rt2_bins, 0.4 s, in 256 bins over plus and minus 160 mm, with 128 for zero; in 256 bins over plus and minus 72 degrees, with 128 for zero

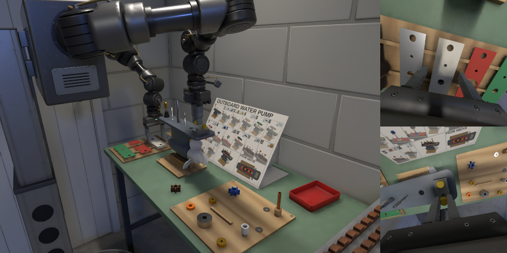R 439 -192 253, 0 0 -100, 3 -100 0, 17. L 453 238 45, 0 1 -100, -100 -4 0, 74. Base. Camera -77 -959 560, 50 80 -34, 84 -54 -3

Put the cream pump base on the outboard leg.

0 129 128 124 128 128 128 234 128 128 128 128 128 128 83 128 128 128
